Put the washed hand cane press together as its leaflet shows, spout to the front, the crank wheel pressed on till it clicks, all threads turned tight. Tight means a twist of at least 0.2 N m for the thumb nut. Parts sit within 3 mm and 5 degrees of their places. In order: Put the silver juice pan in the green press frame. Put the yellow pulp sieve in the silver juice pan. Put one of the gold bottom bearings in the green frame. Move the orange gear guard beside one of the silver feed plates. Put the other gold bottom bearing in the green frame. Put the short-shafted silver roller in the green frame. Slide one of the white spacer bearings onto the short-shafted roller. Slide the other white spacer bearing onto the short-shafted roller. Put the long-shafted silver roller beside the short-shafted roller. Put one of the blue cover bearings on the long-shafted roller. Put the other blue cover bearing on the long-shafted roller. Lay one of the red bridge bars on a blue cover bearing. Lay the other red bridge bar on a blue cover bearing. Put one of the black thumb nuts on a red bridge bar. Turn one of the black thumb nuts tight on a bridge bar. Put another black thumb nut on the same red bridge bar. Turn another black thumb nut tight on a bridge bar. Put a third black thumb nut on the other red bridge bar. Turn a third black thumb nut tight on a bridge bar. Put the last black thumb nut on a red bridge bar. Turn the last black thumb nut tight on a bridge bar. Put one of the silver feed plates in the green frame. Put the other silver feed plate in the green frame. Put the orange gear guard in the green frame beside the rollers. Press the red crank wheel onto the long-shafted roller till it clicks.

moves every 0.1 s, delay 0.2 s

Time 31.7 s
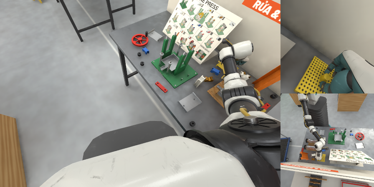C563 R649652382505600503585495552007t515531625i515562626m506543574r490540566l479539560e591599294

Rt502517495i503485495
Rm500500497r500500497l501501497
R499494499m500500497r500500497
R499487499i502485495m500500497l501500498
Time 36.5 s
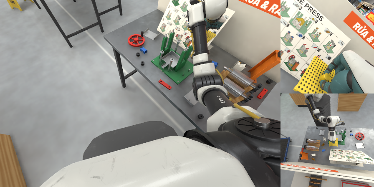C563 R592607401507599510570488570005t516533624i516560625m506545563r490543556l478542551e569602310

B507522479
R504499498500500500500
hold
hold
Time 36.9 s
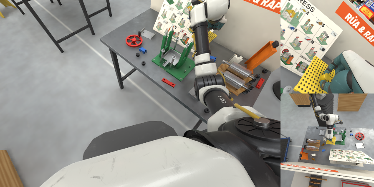C563 R594608401507599510570488570004t516533624i516560625m506545563r490543556l478542551e571601308

hold
hold
hold
hold
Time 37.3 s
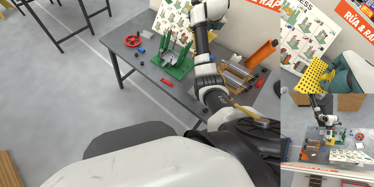C563 R593608401507599509570488570004t516533624i516560625m506545563r490543556l478542551e567601307

hold
hold
hold
R492487498
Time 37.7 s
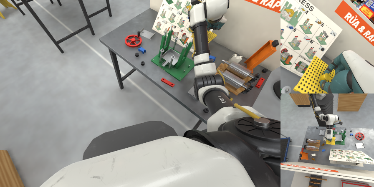C563 R593608401507599510570488570004t516533624i516560625m506545563r490543556l478542551e568601308

R482477497
R468473496499499501500
R456476496498499501500
R449481495497499501500
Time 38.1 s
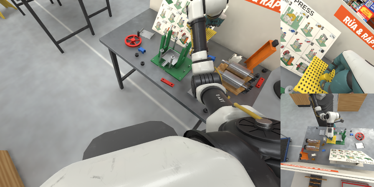C563 R588602400507599509570488570004t516533624i516560625m506545563r490543556l478542551e565600309

R446487495497499502500
R450494495
R458502495498500501500
R472514496
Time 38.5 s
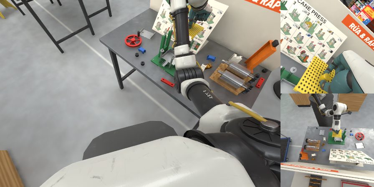C563 R566596398505600506569492572004t516533624i516560625m506545563r490543556l478542551e548598314

R485524498
R495531498
R499531499
R499527499
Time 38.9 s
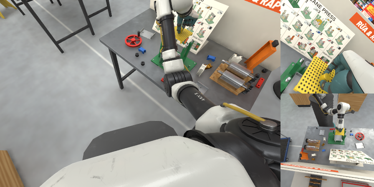C563 R556604397504600504569494572004t516533624i516560625m506545563r490543556l478542551e539601312

R498523499
R499512498
hold
R500498499
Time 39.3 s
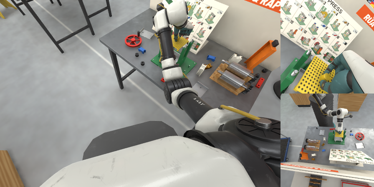C563 R555616397504600504569494572005t516533624i516560625m506545563r490543556l478542551e539607307

hold
R499498499500499500500
R499499499500497500500
R499501499499496500500
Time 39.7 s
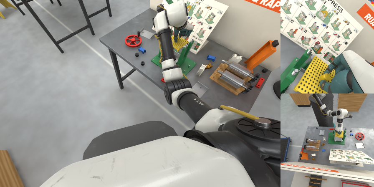C563 R556616397504600504569494572004t516533624i516560625m506545563r490543556l478542551e539607307

R499505499
R499509499
R499514498
R499517498
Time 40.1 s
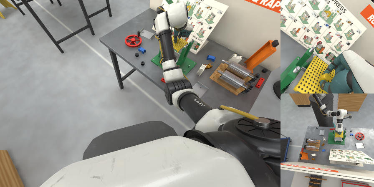C563 R555619397504600503566495575004t516533624i516560625m506545563r490543556l478542551e540608306

R499521499
R500523499
R500524499
R499525498
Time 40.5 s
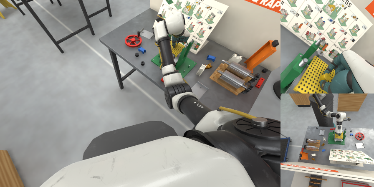C563 R555628397504600503566495575004t516533624i516560625m506545563r490543556l478542551e541611303

R499524498
R499524499
R499521499
R499518499
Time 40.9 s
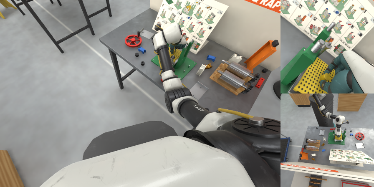C563 R555639397504600503566495575005t516533624i516560625m506545563r490543556l478542551e541614300

R499514499
R499510499
R500504498
hold
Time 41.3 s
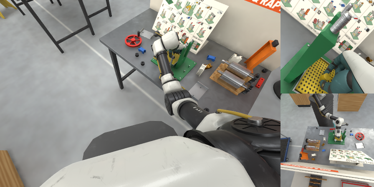C563 R555648397504600503566495575005t516533624i516560625m506545563r490543556l478542551e541615298

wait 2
Rt500508498i501492498
Rt500501500i500499500
Rt500498500i500502500
Rt500496500i500504500
Rt500491500i500509500m500500502r500499502l500499501
Rt499491500i499509500m500497504r500497503l500500503
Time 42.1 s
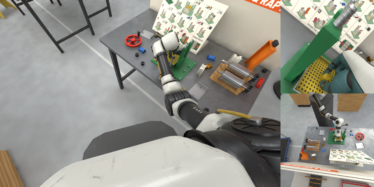C563 R555648397504600503566495575007t516532624i516562625m506545563r490543556l478542551e541616297

R499498499m500499509r500498506l500499504
Rt499498500i499502500m500499507r500499504
Rm500501506r500500503l501498505
Rr500500502l501498503
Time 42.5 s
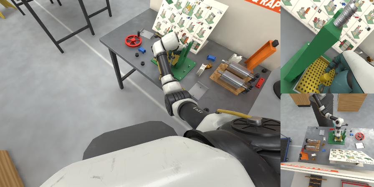C563 R555649397504600503566495575019t515523624i515571625m507543567r490540559l478541554e541616297

R499491499m500500502r500500502l501499503
R499479499m500500502r500500502
R500469499r500500502l500500502
R500463499r500500502
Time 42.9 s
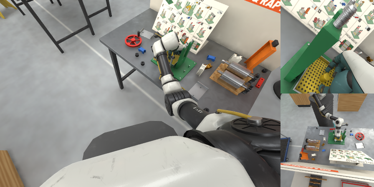C563 R555647397504600503566495575020t515523624i515571625m507543573r490540563l479539558e541615298

R499461499r500500502
R499460499
R500460499
R500460499
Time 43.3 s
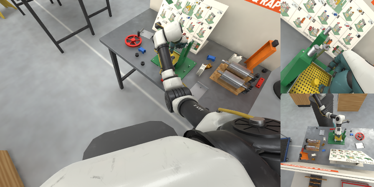C563 R555633397504600504566495575020t515523624i515571625m507543574r490540565l478539560e541613301

R499460499
R499460499
R499461499
R500464499
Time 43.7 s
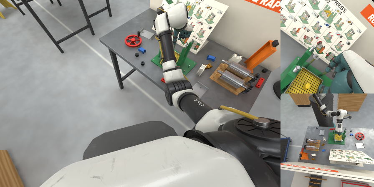C563 R555616397503600504566495575020t515523624i515571625m507543574r490540566l478539560e540608306

R500473499
R499486499
hold
hold
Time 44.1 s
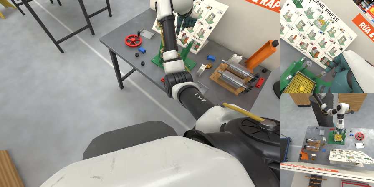C563 R556602397504600504566495575020t515523624i515571625m507543574r490540566l478539560e539601312

hold
Rt500499500i500502500m500500501
Rt500492502i501510502m499501509r500499505l501500501
Rt500479502i501521502m498513534r499501525l502497513
Rt500471500i502528499m496542548r497527550l499509537
Rt501473497i505521498m498555541r497556550l493541547
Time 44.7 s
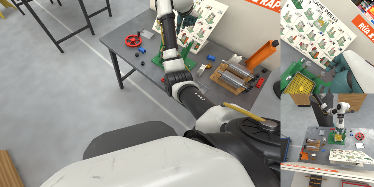C563 R555602397504600503566495575023t514521625i515574626m506543576r490540567l479539560e539601312

Ri505514497m499546518r499558531l492565529
Rm501525502r500542507l494555507
Rm501513499r500520498l499527495
Rr500510498l500508496
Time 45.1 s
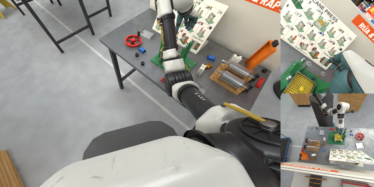C563 R555602397504600503566495575093t515490624i520602625m503593626r487586623l473573610e539601312

R505496497500497500500t500511501i500488501m500488500r500491499l501493503
R515492495500492500500i500488501m500488500l500490504
R529495492500486500500t500515501i500487500m500489500r500488500l500488504
R542504488499480500500t500513500i500490500m500488500r500488500l499487501
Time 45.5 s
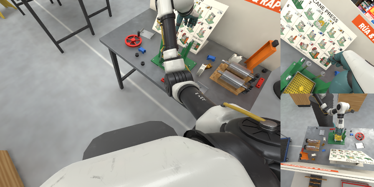C563 R556601397503600503565495576096t515490623i521603625m504603626r488604622l473598605e540601312

R551513486499476500500t500513500i500488500m500488500r500488500
R553518486499475501500t500513500i500488500m500488500r500488500l500494499
R551522485499475501500t500502500i500501500m500500499r500495500l500503499
R548525485499475501500t500506500i500499500m500499500r500495500l500501500
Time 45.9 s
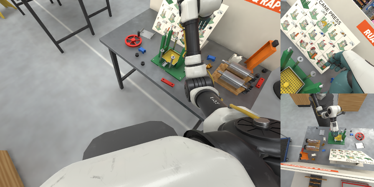C563 R574604393503600503541496591063t515507624i521586626m504585626r488586622l473580610e565605306

R546528486499476501500t500503500i500496500m500496500l500499500
R545531487499477501500i500495500m500495500
R543536489499479502500t500503500i500495500m500495500
R538540490500482502500t500506500m500499500
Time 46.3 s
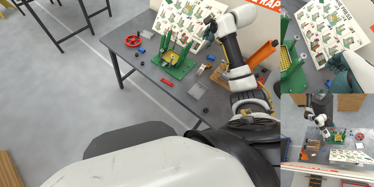C563 R595615388502600501505499600051t515515624i521581626m504581625r488578622l472580609e600596288

R530540492500486501500t499500500i500499500
R519536495500491500500t499500500i500499500m500499500
R508526497t500498500m500499500
R502511498
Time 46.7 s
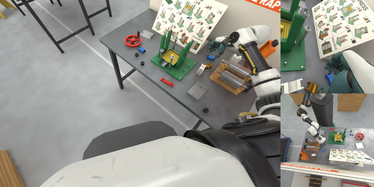C563 R611633384499600500477500597043t515519624i521577626m504577625r488577622l473579609e609588281

R499501498500500499500
hold
hold
R499509499
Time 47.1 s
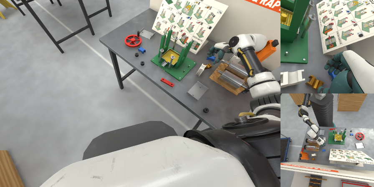C563 R614640383500600500473500596044t515517624i521576626m504576625r488577622l473579609e608590281

R499520499
R499526499
R499527499
R498525498
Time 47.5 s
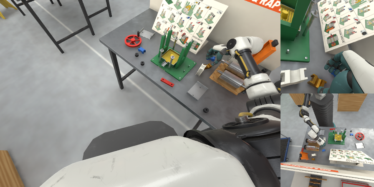C563 R614645383500600499473501596044t515517624i521576626m504576625r488577622l473579609e605593282

R498520499
R499510499
hold
R499499498
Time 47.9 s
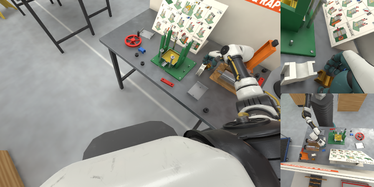C563 R613656383500600499473500596044t515517624i521576626m504576625r488577622l473579609e600598283

hold
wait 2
Rt500512500i500487500m500488500r500488500l500489500
hold
Rt500511500m500489500r500489500l500489500
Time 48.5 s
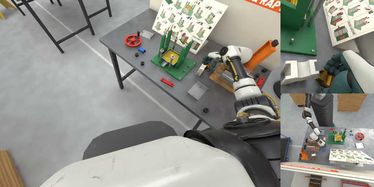C563 R613657383500600500473500596044t515517624i521576626m504576625r488577622l473579609e600599283

Rt500506498i500496498m500498499r500495500
Rt501513496i500494498m500498499r500496500l500496500
Rt502522492i500490496m500496497
R499494499t502522493i500489497m500495498r500496499
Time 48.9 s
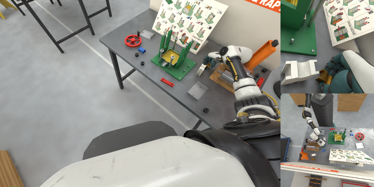C563 R613657383500600500473500596023t515527624i521566625m504566625r488565622l472566609e600599283

R499487499i500487496m500494498r500495498l500498500
R499480500
R499476499t500521493
R499479499r501497499
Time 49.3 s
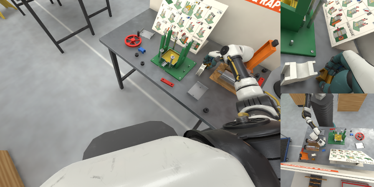C563 R613654383500600500473500596021t516530624i521565625m504565625r487564622l472563609e601598283

R500488499
hold
hold
R498483499
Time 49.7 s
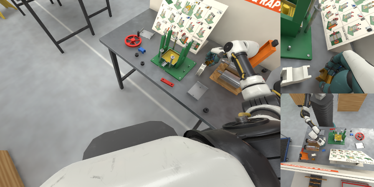C563 R613649383500600500473500596021t516529624i521565625m504565625r488563622l472563609e604595282

R496466500
R492453501501498500500
R487448503500497500500
R480447506500495500500
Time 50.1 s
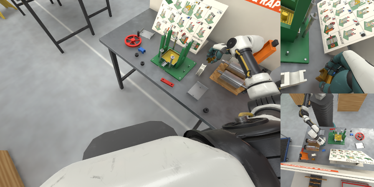C563 R612640383500600500473500596021t516529624i521565625m504565625r488564622l472563609e606592281

R473448509500493500500
R465453511500492500500
R459458514500490500500
R455465516500489500500
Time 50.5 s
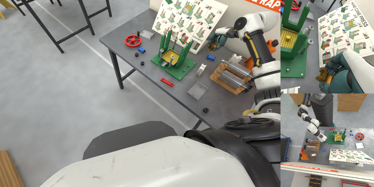C563 R603617387500600500465500594021t516529624i521565625m504565625r488564622l472563609e608585285

R451470517499488500500
R447476517499487500500
R446481518500487501500t499521493
R445487519500486501500
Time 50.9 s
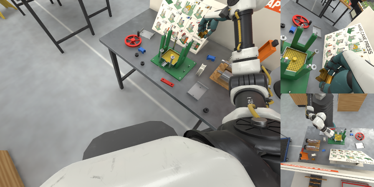C563 R583604394500600499449501586021t516529624i521565625m504565625r488564622l472563609e593590301

R445491518500486500500
R445497518501487500500
R447503517501487500500
R455509514500489500500
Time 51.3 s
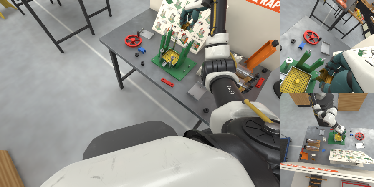C563 R559600402499600499432500574021t516529624i521565625m504565625r488564622l472563609e571588316

R467513510500492500500
R482518505
R494519501501499500500
R500512498
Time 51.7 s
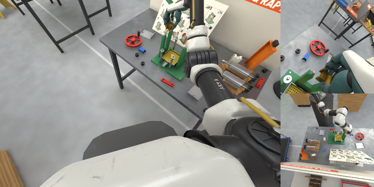C563 R542605408499600498422500563021t516529624i521565625m504565625r488564622l472563609e555584322

R500502498
hold
hold
hold
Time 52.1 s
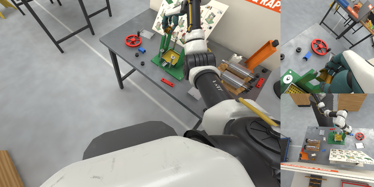C563 R542610408499600499422500563021t516529624i521565625m504565625r488564622l472563609e554586321

R498498498501501500500
R497499498501502499500
R498503498
R498507498
R499511499
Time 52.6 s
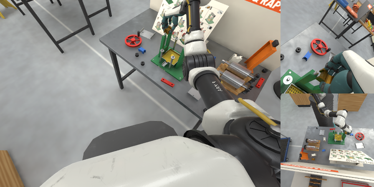C563 R541611408500600500423500564021t516529624i521565625m504565625r488564622l472563609e554587320

R499514499
R499517498
R499517498
R499517499t498521493i499488497r500496498
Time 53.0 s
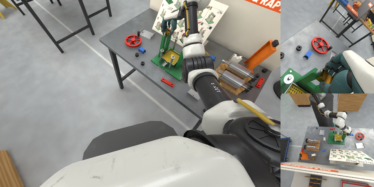C563 R541616408500600500423500564021t516529624i521565625m504565625r488564622l472563609e554589319

R499517499
R499516498
R499514498
R500511499t499519494i500489497r500497499
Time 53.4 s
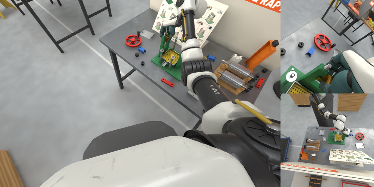C563 R541625408500600500423500564021t515529624i521565625m504565625r488563621l472563609e553592318

R500509499t499514496i500492498m501497499r500498499
Rt499505499i500497499m500499500r500499500
Rt500499500i500501500m500501500r500501500l500501500
R499499498t500497500i500503500m500503500r500503500l500504500
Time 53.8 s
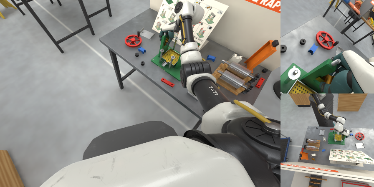C563 R541631408500600500423500564021t515529624i521565625m504565625r487564621l472563609e553593317

Rt500496500i500505500m500505500r500505500l500506500
Rt500493500i500508500m500507500r500509500l500511500
Ri500506500l500510500
Rt500496500i500503500
